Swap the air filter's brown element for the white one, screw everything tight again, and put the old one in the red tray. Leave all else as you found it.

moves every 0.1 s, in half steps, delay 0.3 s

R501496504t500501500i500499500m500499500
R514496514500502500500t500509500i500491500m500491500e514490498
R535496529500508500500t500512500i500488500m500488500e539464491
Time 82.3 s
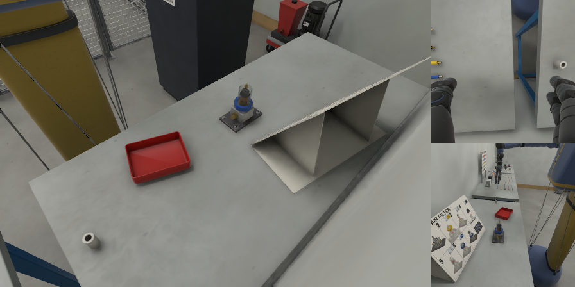C551 R399595263500600500582500557152t500408677i515590678m485590678e295492255

R562494546500512500500t500511499i500489499m500489499
R583494563500516500500t500509499i500490499m500490499
R595490573500520500500t500507500i500489500m500489500
R598492575500522500500t500506500i500488500m500488500e629400497
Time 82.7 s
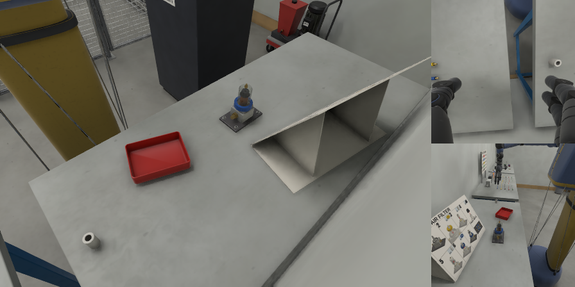C551 R406595269500600500585500553136t500420677i515578678m485578678e304487253

R597494573500520500500t500506500i500488500m500488500e638354503
R604492578500522498500t500507500i500488500m500488500e640404513
R605494582500522500500t500508500i500488500m500488500e627480518
R602488574500520500500t500508500i500488500m500488500e615480521
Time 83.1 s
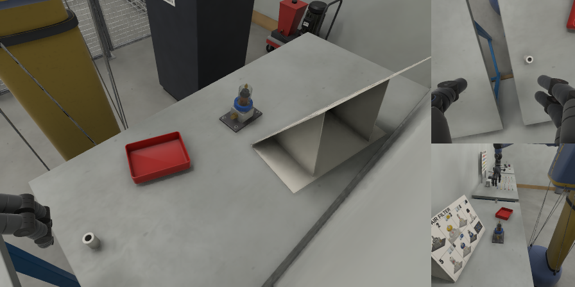C551 R426593283500600500592500540114t500428677i515565678m485565678e330474252

R595496573502520500500t500509500i500488500m500488500e616476529
R597494573502520498500t500509500i500495500m500495500e613488534
R600494575500522498500t500510500i500495500m500495500e605506533
R598496577500522498500t500509500e604506539
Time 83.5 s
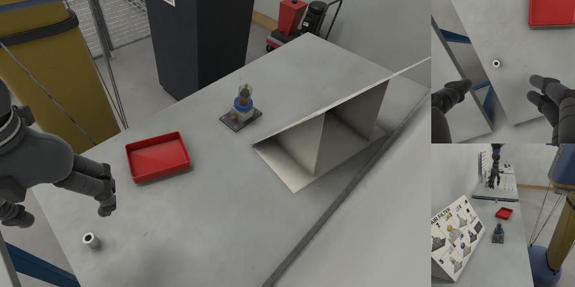C551 R448593299499600500597501524091t500438677i515550678m485550678e359467258

R598498577500520498500t500510500e608480551
R600498575500520498500t500502500i500496500m500496500e606484555
R597498573500520500500t500509499i500491499m500491499e598510553
R593502570500518500500t500503500i500498500m500498500e587524550
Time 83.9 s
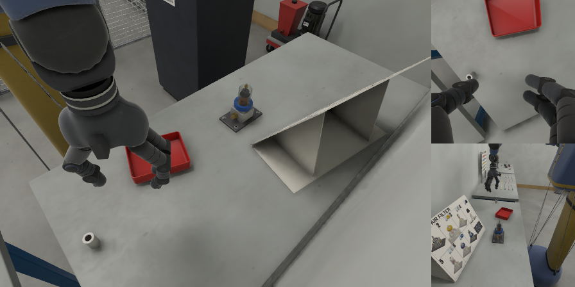C551 R470593315500600500600500508075t500449677i515546678m485546678e384465267

R579506560500516498500t500502500i500503500m500503500e575524548
R558510547500514498500e557522539
R533508529i500503500m500503500
R514502514
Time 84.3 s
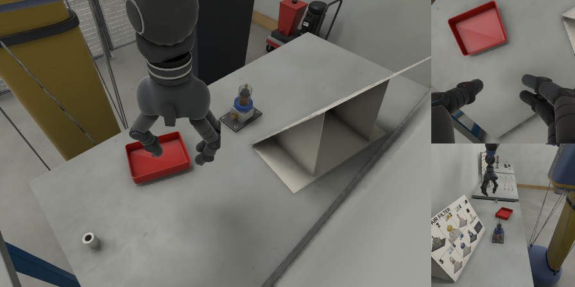C551 R490593329499600500600501494066t500454676i515542678m485542678e404468279

hold
hold
R498498502
hold
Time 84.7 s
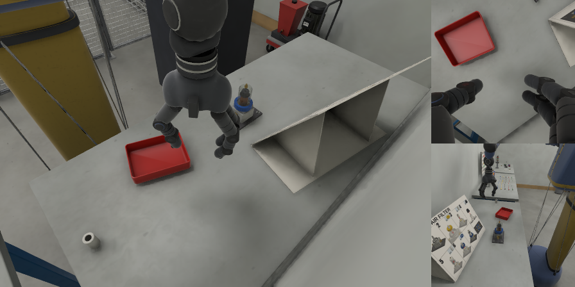C551 R495595333499600500600501491069t500454677i515545678m485545678e409469282

hold
R501496506
hold
hold
hold
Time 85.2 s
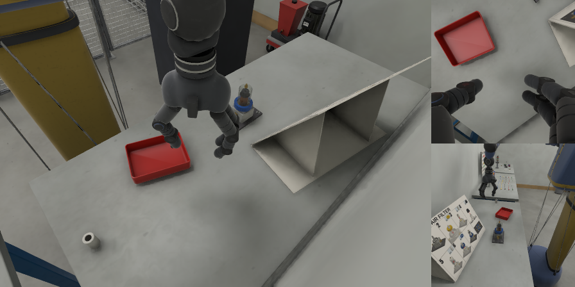C551 R495595333500600500600500491069t500454677i515545678m485545678e408469282

B500500504
B500500516
B500500531
B500500546
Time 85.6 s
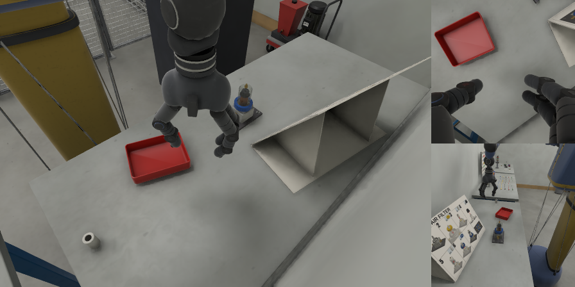C551 R495595334500600500600500492069t500454677i515545678m485545678e409469283

B500500557
B500500566
B500500569
B500500570
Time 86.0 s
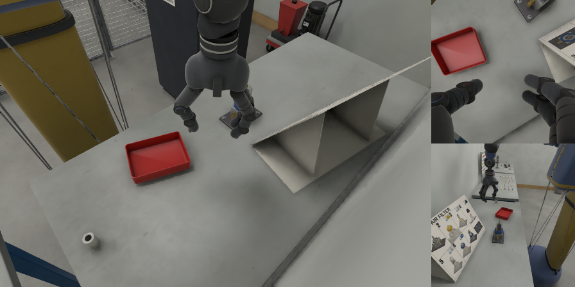C551 R508595352500600500600500504069t500454677i515545678m485545678e429469290

B500500566
B500500559
B500500547
B500500534
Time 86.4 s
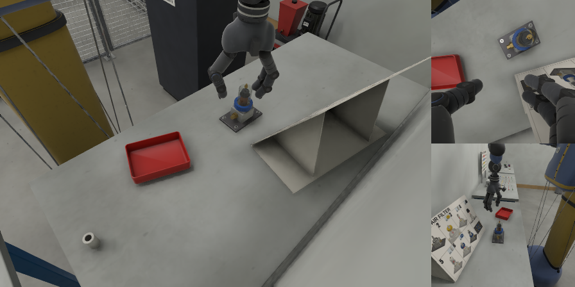C551 R523595384500600500597500525069t500454677i515545678m485545678e458469308

B500500519
hold
hold
hold
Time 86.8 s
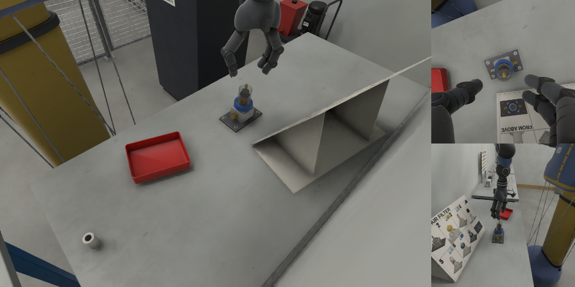C551 R528595402500600499594500535069t500454677i515545678m485545678e472469319

hold
hold
R499502504t500501500i500499500m500499500
R498524499t500503500i500498500m500498500
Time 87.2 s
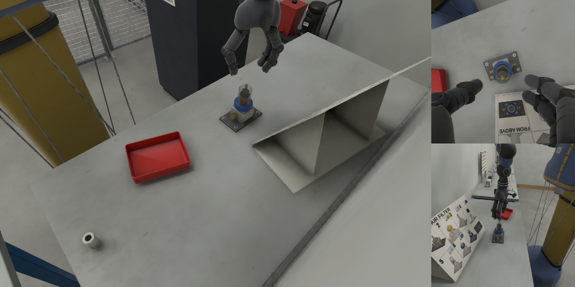C551 R528595402500600500594500535069t500454677i515545678m485545678e472469319

R497550495t500506500i500496500m500496500
R497582495t500502500i500498500m500498500
R497600497t500499500i500500501m500500501
R498596501i500501500m500501500e509564513
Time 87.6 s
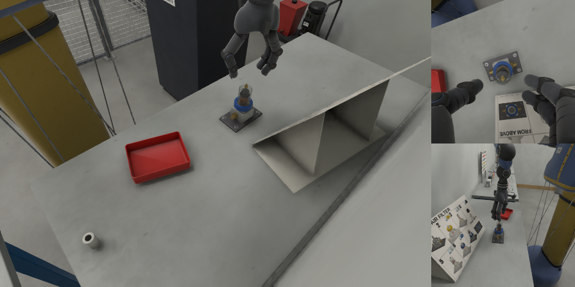C551 R528600401500600500594500535065t500456677i515544678m485544678e472473319

R499578504e506548514
R499556504e504540509
R498538501e501528504
R498520501
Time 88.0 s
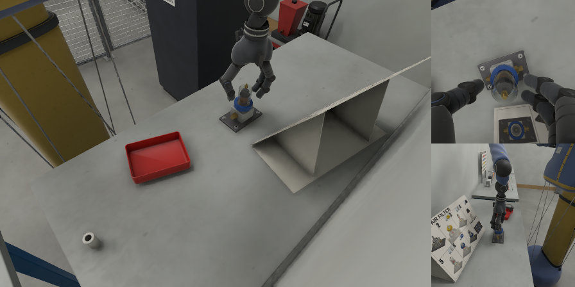C551 R527620401499600500594501535066t500456677i515543678m485543678e473486321

hold
hold
hold
hold
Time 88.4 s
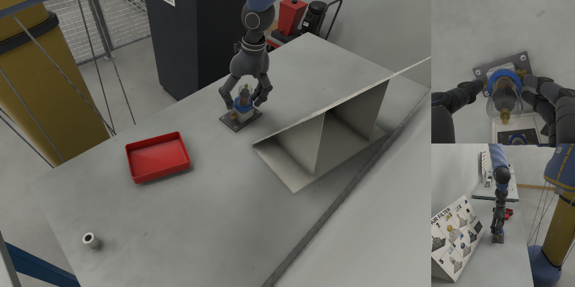C551 R527626401500600500594500535066t500455677i515544678m485544678e474490322

hold
R501498504
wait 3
R497498503t500505500i500495500m500495500
hold
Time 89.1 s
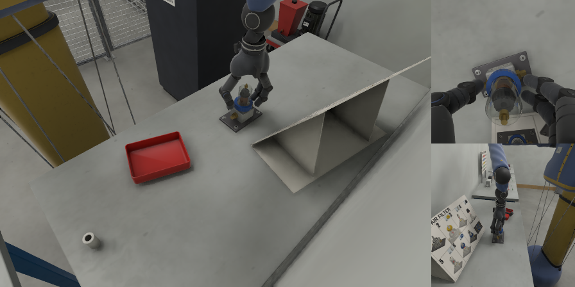C551 R527626401500600500594500535066t500455677i515544678m485544678e474490322

R498498501500498500500t500505500i500495500m500495500
Rt500505500i500495500m500495500
Rt500505500i500495500m500495500
R499498504500498500500t500505500i500499500m500495500
Rt500504499i500497499m500497499
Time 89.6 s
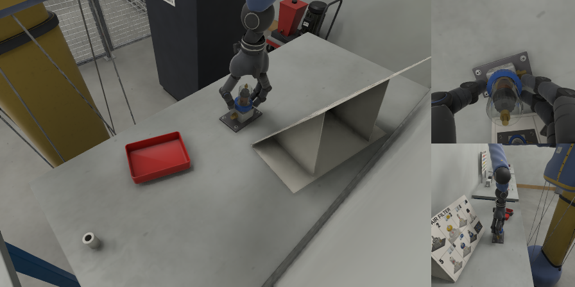C551 R527626401500600500593500536055t500461677i515539678m485538678e474490322

R499498502500498500500t500513497i500490498m500491498
Rt500522493i500482496m500484496
R499496502498492499500t500525492i500480495m500481495
R499496502498456499500t500525492i500480495m500480495
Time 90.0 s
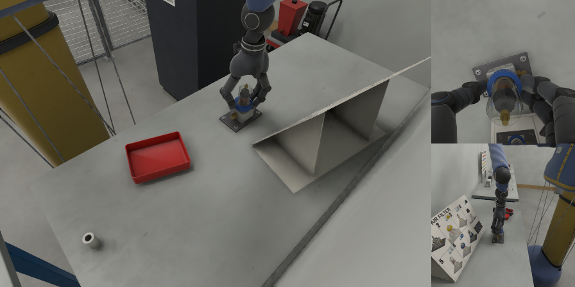C551 R527626401500600500593500537051t500463677i515537678m485536678e474490322

R499496502500420500500e510464517
R499496504500402500500
R499496504500398500500i500480495m500482495e511454526
R497496503500396500500
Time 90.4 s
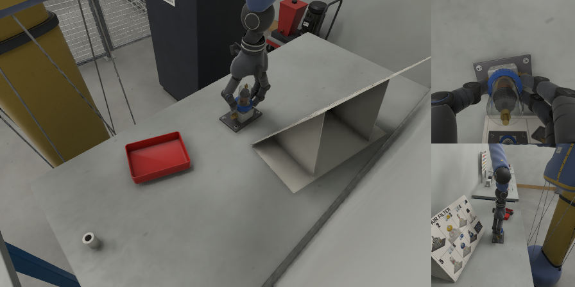C551 R527626400500600500577500563048t500465676i515536678m485535678e475486323

R497496503500396500500e510454530
R496496505500396500500
R496496505500394500500e512454543
R494496505499394502500
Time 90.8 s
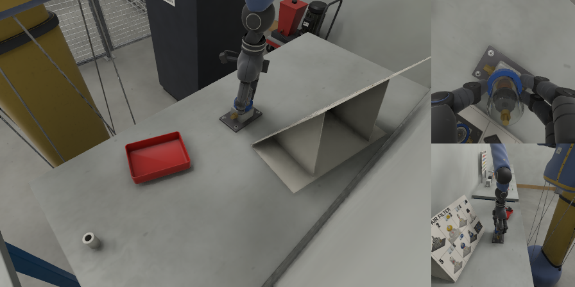C551 R528626400500600500511500599048t500465676i515536678m485535678e477475329

R495496503500394500500e510456545
R495496503500394500500
R495496503500394500500e507456548
R493498502500396500500
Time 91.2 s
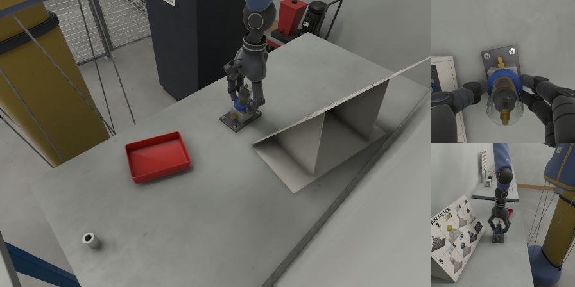C551 R528626401500600500437500578048t500465676i515536678m485535678e479464338

R493498502500392500500e506458558
R494496500499390502500
R494496500499390502500e504464564
R494498500500392500500
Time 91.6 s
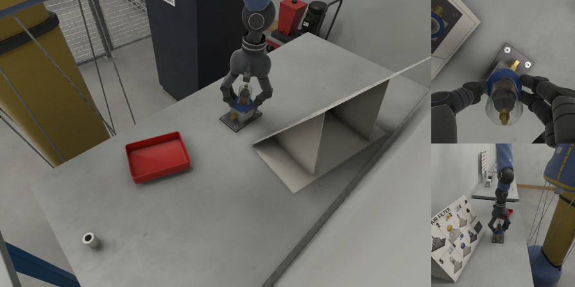C551 R528626401500600500400501508048t500464676i515536678m485534677e480454350

R494496500500396500500e501486532
R494496498501404502500e501502504
R496498499501406502500e501506496
R496498499500404500500e501506496
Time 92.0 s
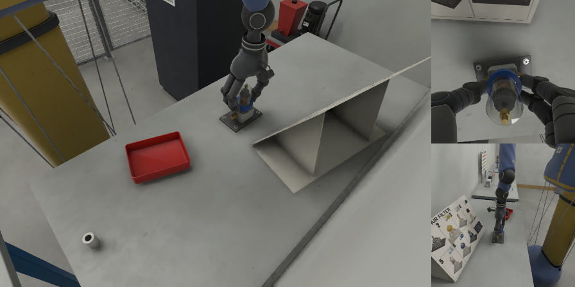C551 R528626402501600499426500433048t500464676i515536678m485534677e481447361

R496496499500404500500e501506496
R496496499500404500500e501506496
R496498499500404500500e501506496
R496496501500404500500e501506496
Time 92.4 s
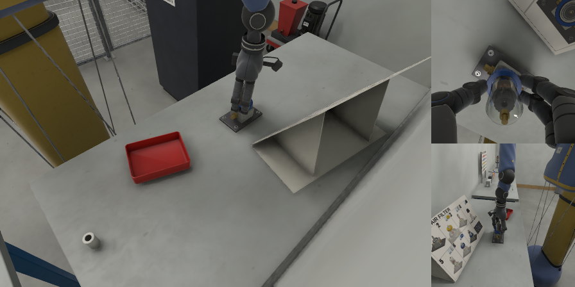C551 R528626402500600500488500401048t500464676i515536678m485534677e481447361

R496496501500412500500e501506496
R498498501500444500500
hold
hold
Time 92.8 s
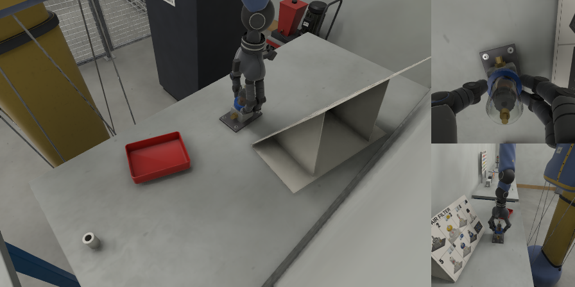C551 R527626401500600500556500417048t500464676i515536678m485534677e481447361

hold
Rt500513497i500490498m500491498e501512488
Rt500499500i500499500m500499500e500516477
Rt500498500i500501500m500501500e501520475
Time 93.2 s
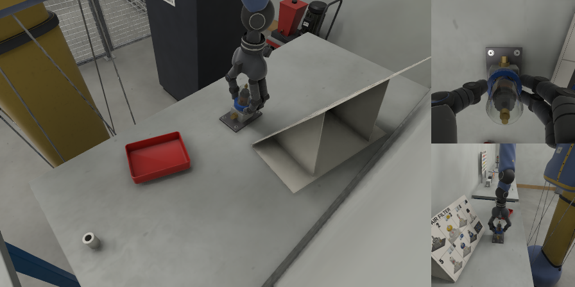C551 R527626401500600500562500422048t500464676i515536678m485534677e481447361

R498498501500502500500t500497500i500502500m500502500e501520475
R498498501500504500500t500497500i500504500m500503500e501522475
R498498501500510500500t500495500i500505500m500506500e501528469
R499498502500538500500t500495500i500505500e498540449
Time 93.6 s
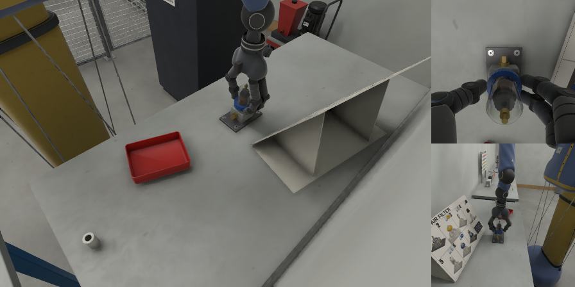C551 R527626401500600500562500421053t500462676i515538678m485536678e481449356

R499498502498568499500i500503500e499542454
R499498502498586499500i500501500e499536466
R501496502500596500500
R499498502500602500500i500499500
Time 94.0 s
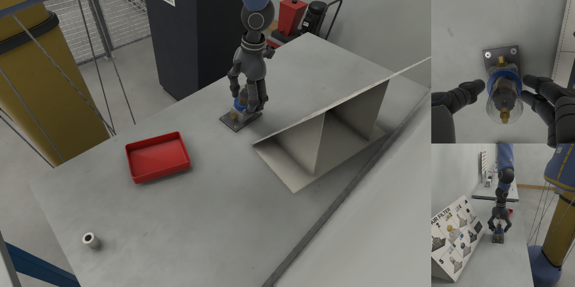C551 R527626401500600500537500407063t500457676i515543678m485542678e480455348

R499498502500604500500e495550459
R501498502498604499500
R499498504498604499500
R499498502500604500500
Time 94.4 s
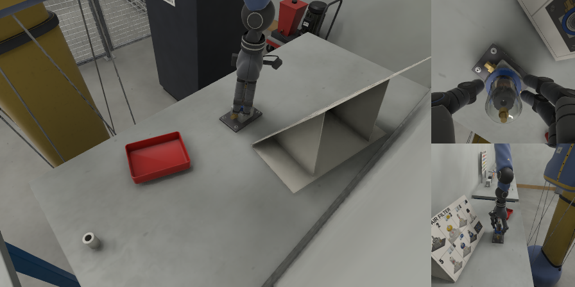C551 R527626401500600500463500407064t500456676i515543678m485542678e479464338

R499498502500604500500
R500500500498606499500e492552471
R499500502498606499500
R501498502500604500500
